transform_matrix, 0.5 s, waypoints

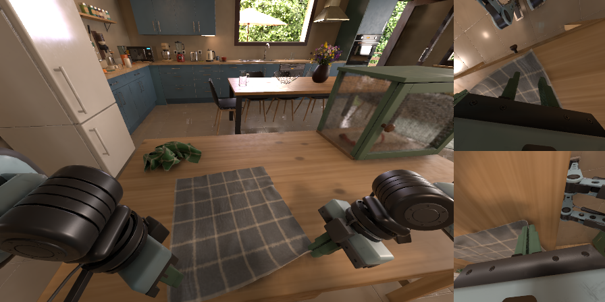R 361 -240 824, 6 39 -92, -100 1 -7, 2. L 350 82 875, 1 -24 -97, 61 77 -18, 39. Base. Head -8 35. Camera 235 -12 1214, 81 -11 -57, -14 -99 0
right matrix: 0.020 -0.998 0.065 0.361 -0.923 0.006 0.386 -0.240 -0.385 -0.067 -0.920 0.824; gripper: 0.002
left matrix: -0.790 0.614 0.013 0.350 0.593 0.768 -0.240 0.082 -0.157 -0.182 -0.971 0.875; gripper: 0.039
base: 0.000 0.000 0.000
head: -0.141 0.610

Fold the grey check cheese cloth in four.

right matrix: 0.020 -0.998 0.065 0.361 -0.922 0.006 0.386 -0.240 -0.386 -0.067 -0.920 0.824; gripper: 0.006
left matrix: -0.553 0.829 0.084 0.350 0.810 0.558 -0.183 0.077 -0.198 -0.033 -0.980 0.882
head: -0.140 0.612
